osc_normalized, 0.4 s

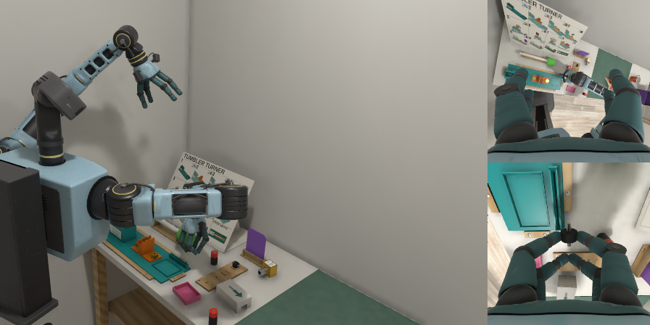R 413 -239 863, 0 -1 -100, 95 -32 0, 18, tips 19 -17 131, 19 18 131, -19 6 127, -19 -6 127. L 455 -69 1368, 35 -35 -87, -7 -93 35, 112, tips 19 66 131, 19 -66 131, -19 -66 131, -19 66 131. Base. Camera -724 -929 1697, 85 39 -35, 44 -90 7

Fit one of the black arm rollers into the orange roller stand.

[-0.107, 0.535, 0.097, 0.002, -0.005, 0.006, 0.94, 0.000, 0.000, 0.000, 0.000, 0.000, 0.000, 0.000, 0.000, 0.000, 0.000, 0.000, 0.000, 0.000, 0.000, 0.000, 0.000, 0.000, 0.000, -1.00, 0.000, 0.000, 0.000, 0.000, 0.000, 0.000, 0.000, 0.000, 0.000, 0.000, 0.000, 0.000, 0.000, 0.000, 0.000]
